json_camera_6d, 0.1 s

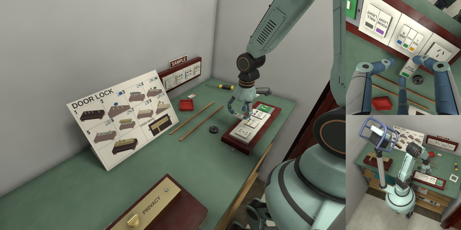R 323 -13 740, 14 75 65, -72 53 -45, 49, tips 0 -30 145, 31 14 146, -31 15 146. Base. Camera 547, -6 -80 -60
{"arm": {"position": [0.323, -0.013, 0.740], "rotation": [0.680, 0.404, -0.611, -0.720, 0.526, -0.453], "gripper": 0.049, "thumb": [0.000, -0.030, 0.145], "index": [0.031, 0.014, 0.146], "middle": [-0.031, 0.015, 0.146]}, "base": [0.000, 0.000, 0.000]}

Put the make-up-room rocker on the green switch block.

{"arm": {"position": [0.382, -0.038, 0.767], "rotation": [0.686, 0.395, -0.611, -0.712, 0.534, -0.455], "gripper": 0.034, "thumb": [0.000, -0.030, 0.145], "index": [0.024, 0.013, 0.145], "middle": [-0.024, 0.014, 0.145]}, "base": [0.000, 0.000, 0.000]}
